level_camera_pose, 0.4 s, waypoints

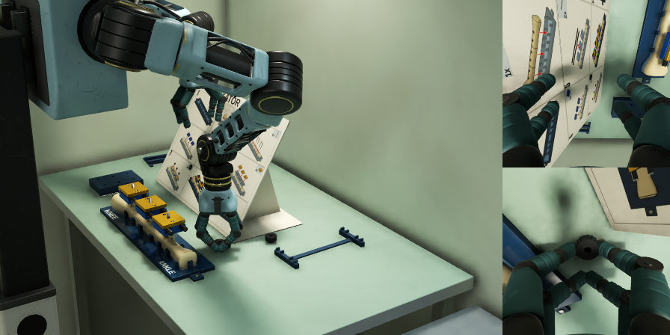R -74 778 1483, 0 100 -8, 100 0 3, 19, tips 18 -16 130, 19 19 131, -19 5 126, -19 -5 126. L -129 576 1765, 1 100 1, -85 1 -52, 67, tips 19 42 131, 19 -42 131, -19 -42 131, -19 42 131. Base. Camera 795, 0 37 93, 100 0 0
R481694621500600492600500503019t500500500i500500500m500500500r500500500 L468644691501600501415501448067t500500500i500500500m500500500r500500500 B500500500

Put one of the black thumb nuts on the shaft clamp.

R480683621500600491600500503004t500514495i500476490m500491497r500509497 L467644691501600501415501448068i500499500m500499500r500501500 B501500500
